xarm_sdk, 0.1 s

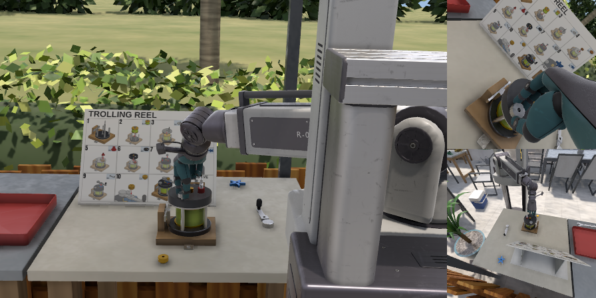R 445 446 139, -1 -1 -100, 95 30 -1, 16, tips 12 31 121, 24 63 123, 6 62 122, -8 29 68, -16 30 59. Base. Camera -757 324 621, 96 2 -29, 3 -100 3
arm.set_servo_cartesian([445.4, 445.8, 139.3, -179.4, 0.4, 107.3])
arm.set_gripper_position(150)
arm.move_thumb(12.1, 31.1, 121.4)
arm.move_index(23.6, 63.2, 122.5)
arm.move_middle(5.6, 61.8, 121.9)
arm.move_ring(-8.0, 28.5, 68.3)
arm.move_little(-16.4, 30.1, 58.9)
base.move(0.0, 0.0, 0.0)

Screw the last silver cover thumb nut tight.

arm.set_servo_cartesian([446.8, 448.4, 140.1, -180.2, 0.4, 80.2])
arm.set_gripper_position(16)
arm.move_thumb(19.2, 44.7, 116.9)
arm.move_index(22.4, 56.5, 120.5)
arm.move_middle(5.5, 57.6, 120.3)
arm.move_ring(-8.0, 28.5, 64.3)
arm.move_little(-16.1, 31.0, 57.9)
base.move(0.0, -0.1, 0.0)
